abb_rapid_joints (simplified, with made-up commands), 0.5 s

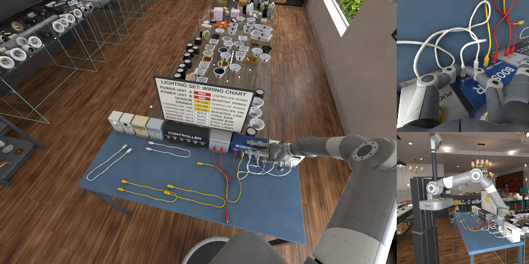R joints -7 71 16 80 -139 -48 63, 573 335 53, -25 51 -82, -43 70 56, 5, tips 0 -15 175, 30 124 158, 0 13 177, -30 125 157. Torso joints 930. Base. Head 48 54. Camera -12 211 970, 39 44 -81, 75 -67 0
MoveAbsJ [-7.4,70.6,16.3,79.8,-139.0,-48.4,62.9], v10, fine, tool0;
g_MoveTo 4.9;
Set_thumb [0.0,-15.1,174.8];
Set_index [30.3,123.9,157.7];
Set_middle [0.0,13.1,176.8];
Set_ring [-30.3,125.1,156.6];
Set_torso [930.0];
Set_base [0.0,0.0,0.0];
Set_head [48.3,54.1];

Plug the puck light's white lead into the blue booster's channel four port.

MoveAbsJ [-7.2,70.6,16.4,79.9,-138.8,-48.3,62.7], v10, fine, tool0;
g_MoveTo 13.2;
Set_thumb [0.0,-20.0,175.4];
Set_index [30.3,124.1,157.0];
Set_middle [0.0,17.8,177.4];
Set_ring [-30.3,125.1,157.0];
Set_base [-0.1,0.0,0.0];
